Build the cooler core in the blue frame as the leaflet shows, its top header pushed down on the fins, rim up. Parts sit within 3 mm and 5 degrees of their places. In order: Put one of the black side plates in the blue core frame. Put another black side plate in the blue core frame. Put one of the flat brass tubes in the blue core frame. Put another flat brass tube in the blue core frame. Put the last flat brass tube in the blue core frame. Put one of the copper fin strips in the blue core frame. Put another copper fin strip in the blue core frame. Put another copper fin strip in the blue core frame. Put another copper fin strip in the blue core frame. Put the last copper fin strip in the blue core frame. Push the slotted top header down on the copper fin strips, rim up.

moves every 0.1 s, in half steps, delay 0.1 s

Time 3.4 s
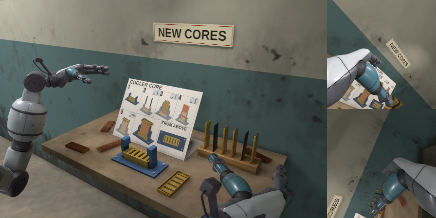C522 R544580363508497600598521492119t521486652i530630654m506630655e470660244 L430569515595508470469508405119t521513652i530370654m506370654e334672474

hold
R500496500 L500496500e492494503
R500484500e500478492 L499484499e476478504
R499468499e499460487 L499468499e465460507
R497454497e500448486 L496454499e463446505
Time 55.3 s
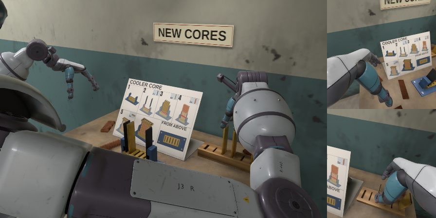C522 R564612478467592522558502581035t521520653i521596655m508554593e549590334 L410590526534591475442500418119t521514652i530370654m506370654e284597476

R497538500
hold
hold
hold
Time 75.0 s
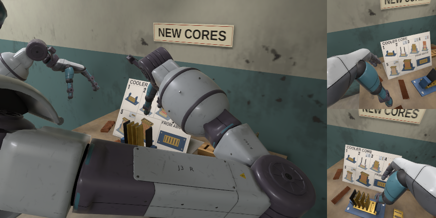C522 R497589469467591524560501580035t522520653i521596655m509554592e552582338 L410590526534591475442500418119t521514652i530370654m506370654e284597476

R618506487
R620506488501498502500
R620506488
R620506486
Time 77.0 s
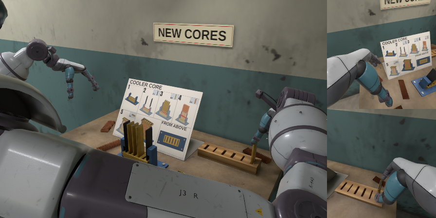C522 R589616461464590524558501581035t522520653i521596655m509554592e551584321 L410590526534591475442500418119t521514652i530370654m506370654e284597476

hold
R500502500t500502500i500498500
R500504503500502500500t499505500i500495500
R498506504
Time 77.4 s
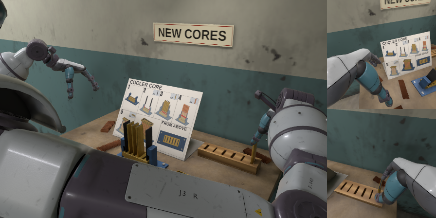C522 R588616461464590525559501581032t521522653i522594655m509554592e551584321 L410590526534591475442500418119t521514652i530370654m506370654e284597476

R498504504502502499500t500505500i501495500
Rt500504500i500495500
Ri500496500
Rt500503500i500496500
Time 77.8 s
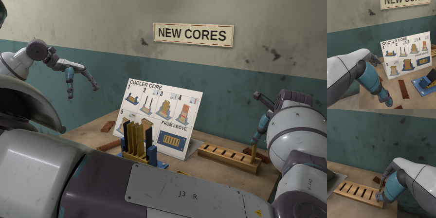C522 R588617461465590526559500580024t521527653i522588655m509554592e551585320 L410590526534591475442500418119t521514652i530370654m506370654e284597476

Rt500504500i500496500
Rt500504500i500496500
Rt500501500i500499500
Rt501504499i501495499m500500499
R500496500t501509498i502490498m500499496
R500476500t501512497i502488497
R496448501m500500496e508478504
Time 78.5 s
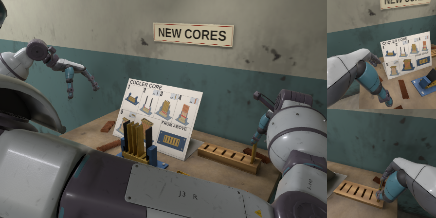C522 R588616461465590526559500580020t522529653i523585655m509554590e551584321 L410590526534591475442500418119t521514652i530370654m506370654e284597476

R478422503498500501500t501513497i501487497m500500496e511466505
R455410505t501513498m500500496
R431414507498500501500m500500496
R415426509497500502500m500500496
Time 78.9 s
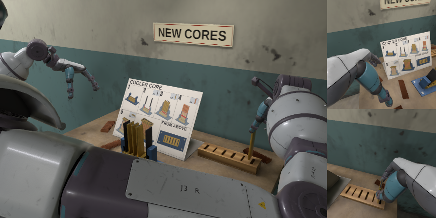C522 R582601462465590525559501580019t521530653i523585654m509554585e553578320 L410590526534591475442500418119t521514652i530370654m506370654e284597476

R407436510
R402444511497500502500m500500496
R399446510497498502500e505482511
R398446512497498502500e506480518
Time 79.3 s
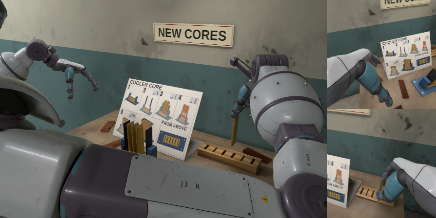C522 R563588464464590523560503580019t521530653i523585654m509554581e554575322 L410590526534591475442500418119t521514652i530370654m506370654e284598476

R399444510497500502500m500502498
R399444510495500503500
R399446510
R400448512496498505500
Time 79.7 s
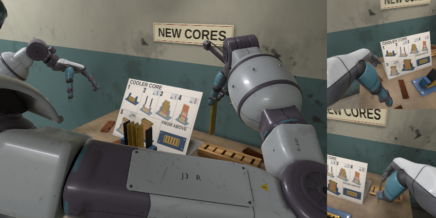C522 R542577465463590521560506580020t521530653i523585654m509556578e555572328 L410590526534591475442500418119t521514652i530370654m506370654e284597476

R400446512
R400444512495498503500e502476555
R399444510e500472562
R398444512495500503500e499472564
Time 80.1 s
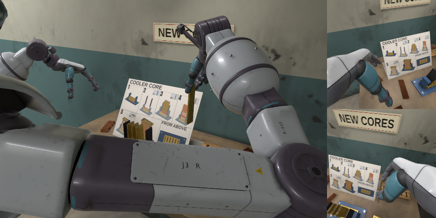C522 R522566467461590519559509580020t521530653i523585654m509556578e555568338 L410590526534591475442500418119t521514652i530370654m506370654e284597476

R398446512495500503500e497472568
R399446510
R398452512497498502500
R398466512495498503500
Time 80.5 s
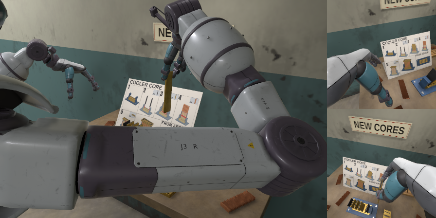C522 R501555469460590517559511580020t521530653i523585654m509556578e553562353 L410590526534591475442500418119t521514652i530370654m506370654e284598476

R409510511495500503500
R430554508497500502500
R461594503497500502500e495546496
R488608501498500504500e497554475
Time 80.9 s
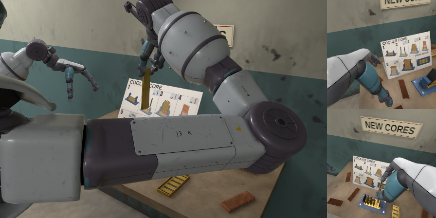C522 R484559471459590514559514579020t521530653i523585654m509556578e551566361 L409590526534591475442500418119t521514652i530370654m506370654e284597476

R502616499498500504500e499558464
R504620499497500502500e497558465
R500616500
R500610500498500501500
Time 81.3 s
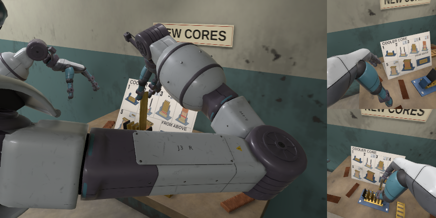C522 R484583470457590512559517579020t521530653i523585654m509556578e551577354 L410590526534591475442500418119t521514652i530370654m506370654e284598476

R502592499
R502568499
R500536500
hold
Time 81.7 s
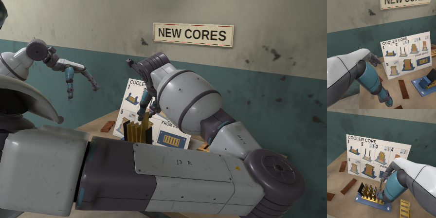C522 R484600470457589512559518579020t521530653i523585654m509556578e549585349 L410590526534591475442500418119t521514652i530370654m506370654e284598476

R500500500
hold
R500502500
R501512502
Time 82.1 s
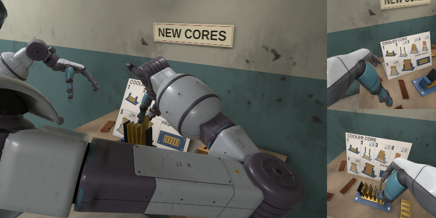C522 R484601470457589512559518579020t521530653i523585654m509556578e549585349 L410590526534591475442500418119t521514652i530370654m506370654e284598476

R502524503500502500500
R505530507
R506526508e500506493
R507518510
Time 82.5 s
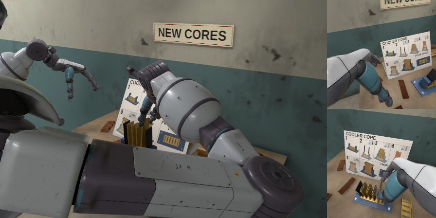C522 R484605471457589512560518578020t521530653i523585654m509556578e549587349 L410590526534591475442500418119t521514652i530370654m506370654e284598476

R507514507
R506514508501502502500
R506514508503502500500
R501512502505500497500
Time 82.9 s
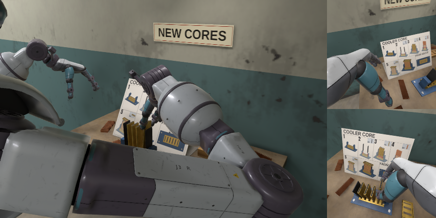C522 R485608473456589513560518578020t521530653i523585654m509556578e548589348 L410590526534591475442500418119t521514652i530370654m506370654e284597476

R494508492508500494500
R487508482511500492500
R483510476516500488500
R481514474516500488500
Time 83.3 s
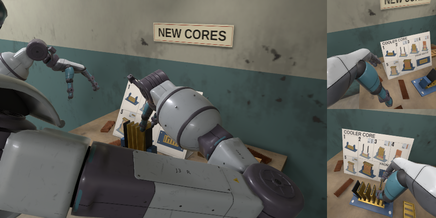C522 R484610471460590518561511579020t522530653i523585654m509556578e548591344 L410590526534591475442500418119t521514652i530370654m506370654e284597476

R484514477515500490500
R491508487
R497506495
hold
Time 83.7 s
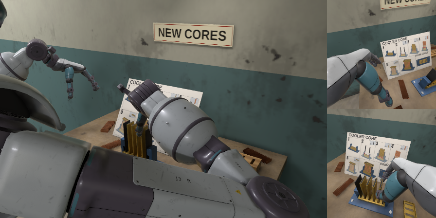C522 R482612468466590526561500579020t522530653i523585654m509556578e548593340 L409590526534591475442500418119t521514652i530370654m506370654e284597476

hold
Rt501510498i501491498
Rt500503500i500497500
Rt500499500i500501500
hold
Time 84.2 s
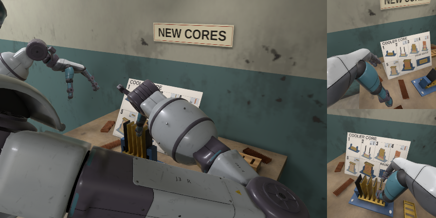C522 R482612468466590526561500579021t522529653i522585655m509556578e548593340 L410590526534591475442500418119t521514652i530370654m506370654e284597476

Rt500499500i500501500
hold
Rt500497500i499503500
Rt500493500i499507500m500499504
Rt500494500i499506500m500498509
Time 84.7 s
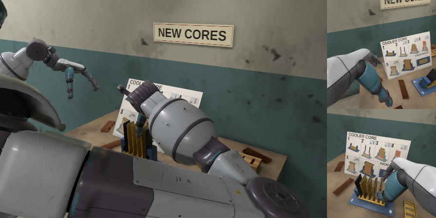C522 R482612468466590526561501579025t521526653i522588655m509556578e548593340 L410590526534591475442500418119t521514652i530370654m506370654e284597476

Rt500497500m500499510
Rm500499509
Rm500500506
hold
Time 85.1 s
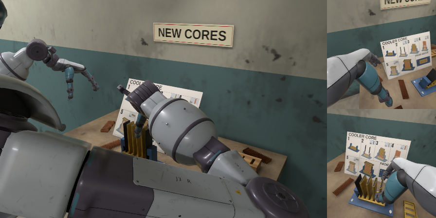C522 R482612468466590526561501579031t521522653i521593655m509554590e548593340 L410590526534591475442500418119t521514652i530370654m506370654e284597476

Rm500500502
hold
hold
R499472498t500497500i500503500
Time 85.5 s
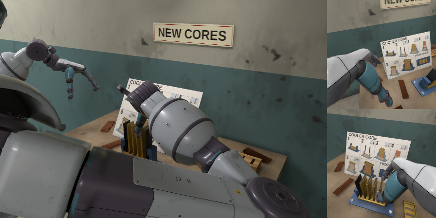C522 R482612468466590526561501579031t521522653i521593655m509554592e548593340 L410590526534591475442500418119t521514652i530370654m506370654e284597476

R500442497e511468512
R509412491501494494500i500503500e517448510
R522410479499488488500e521440495
R545438460499480481500e520442456
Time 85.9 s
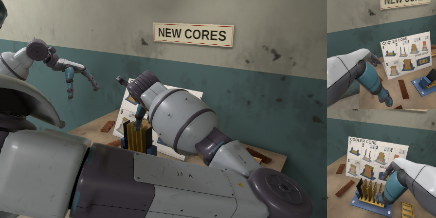C522 R483600467467591525559499581035t521519653i521596655m509554592e551584341 L410590526534591475442500418119t521514652i530370654m506370654e284597476

R563480443497474475500
R570518436497472475500
R566534438499472474500
R561542444499472474500
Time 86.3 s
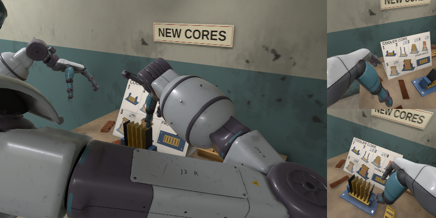C522 R496597455479596519543491590035t521519653i521596655m509554592e553577322 L410590526535591475442500418119t521514652i530370654m506370654e284598476

R559540448497470472500
R556540448496470473500
R556538448496472473500
R553540447499472474500
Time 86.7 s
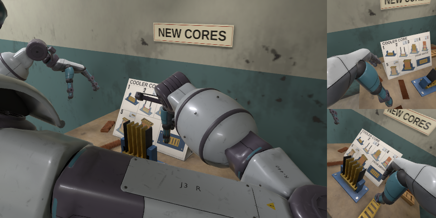C522 R508605445494599515521486597035t521519653i521596655m509554592e552572304 L410590526535591475442500418119t521514652i530370654m506370654e284598476

R554540449499472474500e487464423
R554538449499472474500
R554538449497472472500
R553540447496472473500
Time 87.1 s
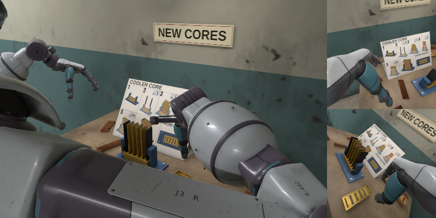C522 R520613434510598515498485599035t521519653i521596655m509554592e549565289 L410590526535591475442500418119t521514652i530370654m506370654e284598476

R553540447497472475500
R557540445499472474500
R558544444497472472500
R561546441497472472500
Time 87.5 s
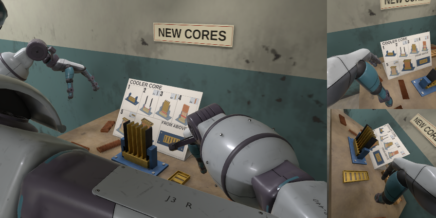C522 R532621423525595517476489596035t521519653i521596655m509554592e545559276 L410590526535591475442500418119t521514652i530370654m506370654e284598476

R563550440497472475500
R564558438497472475500
R560564443497474475500
R543562460497482482500
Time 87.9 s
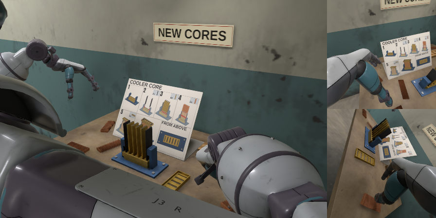C522 R545632411538589523456496590035t521519653i521596655m509554592e540553267 L410590526535591475442500418119t521514652i530370654m506370654e284598476

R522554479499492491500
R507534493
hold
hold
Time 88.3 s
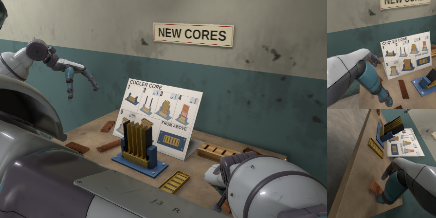C522 R550641408542587525450499587036t521519653i521596655m509554592e540554267 L410590526534591475442500418119t521514652i530370654m506370654e284598476

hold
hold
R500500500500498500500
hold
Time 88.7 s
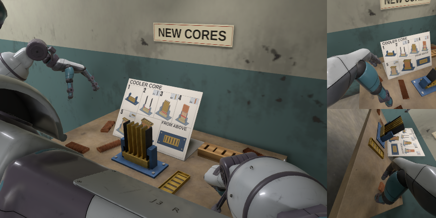C522 R550641407542587525450500587036t521519653i521596655m509554592e540554266 L410590526534591475442500418119t521514652i530370654m506370654e284598476

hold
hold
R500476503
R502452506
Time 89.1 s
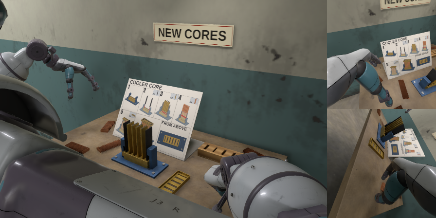C522 R550641407542587525450500586036t521519653i521596655m509554592e540553266 L410590526534591475442500418119t521514652i530370654m506370654e284598476

R514440527500502500500
R528452549
R539494568500504500500
R540536570e530552567
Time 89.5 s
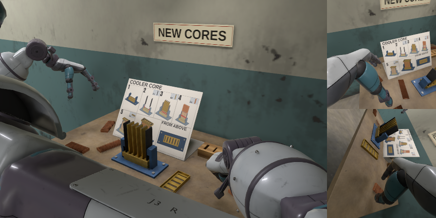C522 R553630414542587525450499587036t521519653i521596655m509554592e543557271 L409590526534591475442500418119t521514652i530370654m506370654e284597476

R526558550500504500500
R513552525
R502532503
hold
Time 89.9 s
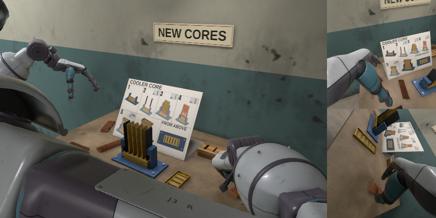C522 R558641423542588523452500588036t521519653i521596655m509554592e546564279 L410590526534591475442500418119t521514652i530370654m506370654e284598476

R499500498
hold
hold
hold
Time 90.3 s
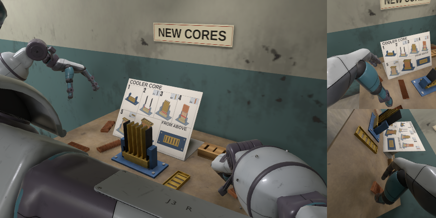C522 R558641423543587524452500588036t521519653i521596655m509554592e546563279 L410590526534591475442500418119t521514652i530370654m506370654e284598476

R505512507500502500500t500502500
R508522511t500506499i500495499
R508532511499502498500t500502500i500499500
R506534505499502498500t500503500i500497500
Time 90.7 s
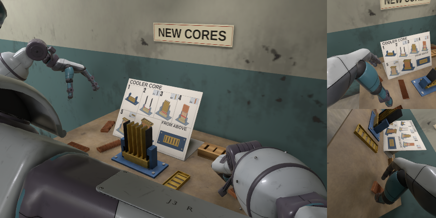C522 R559644424543587523453500588031t521522653i521594654m509554592e546566281 L409590526534591475442500418119t521514652i530370654m506370654e284598476

R501532502t501509499i501492499m500500497
R500522500t500499500i500499500m500500501
R499512498t500498500
Rt501495501
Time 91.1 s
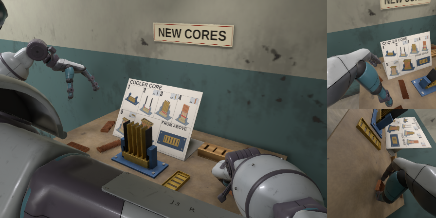C522 R559648425544587523454500589025t521526653i522590654m509554592e546568282 L410590526534591475442500418119t521514652i530370654m506370654e284598476

Rt501495501i499505501
hold
Rt502501500i500501500
R500506500t501506500i500496500
R500504500500502503500
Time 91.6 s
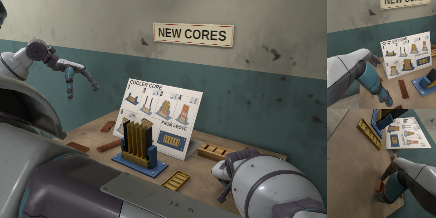C522 R559648424544587523454500589029t520523653i522592654m509554593e546567282 L409590526534591475442500418119t521514652i530370654m506370654e284598476

Rt501506500
Rt502505500i501495500
Rt502505500i501495500
Rt502505500i501495500
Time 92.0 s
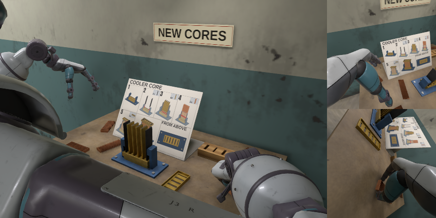C522 R559648425543587523455499589022t520529653i522588655m509554593e546567282 L409590526534591475442500418119t521514652i530370654m506370654e284598476

Rt501505500i500494500
Rt501503499i500496499
Rt502510498i502490498m500500497
Rt502516496i502484496m500499496
R500500497t503518496i503482496
R497478502498500501500i503481496m500500496
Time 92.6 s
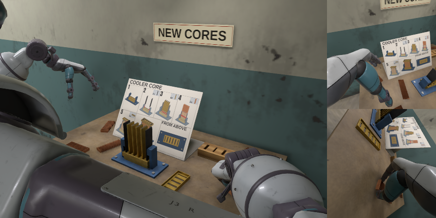C522 R559648425543587523455499589018t521532653i522586655m509553590e546567282 L410590526534591475442500418119t521514652i530370654m506370654e284598476

R489450508499502506500t502517496m500500496
R472426520502508516500t501516496i502484496m500500496
R457418529503514528500t501510498i501490498m500500496
R448422534502518533500t501508498i501492498m500500496
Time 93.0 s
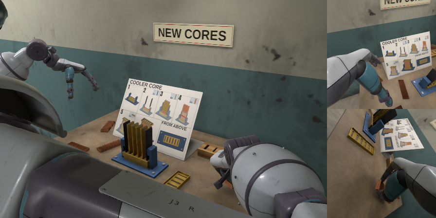C522 R554636428535591521460494591018t521531653i523586655m509553585e547565282 L410590526534591475442500418119t521514652i530370654m506370654e284598476

R448430534501518536500m500500496e510494520
R450438533501518536500m500500496
R453440531504518537500t501510498i501490498m500501497
R452446529504518537500t501512498i501488498
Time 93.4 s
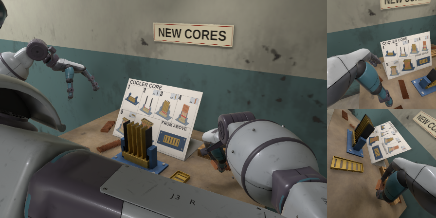C522 R542623434514597519475485596019t521531653i523586655m509554580e549565287 L410590526534591475442500418119t521514652i530370654m506370654e284597476

R455446530504518537500t501514497i502487497m500502499
R455448530503518535500t501515497i502485497
R457448529503518535500t501517496i502483496m500501499
R457450526503518535500t501518496i502482496
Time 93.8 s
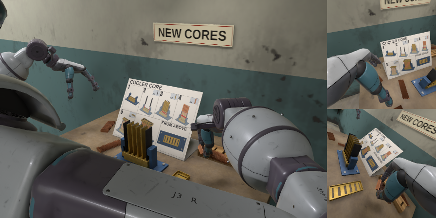C522 R532612440492598520492479598019t521531653i522586655m509556579e550566291 L410590526534591475442500418119t521514652i530370654m506370654e284597476

R459450525503518535500
R459450525504518537500t502518496
R457452526504518537500
R457452526504518537500e504498517
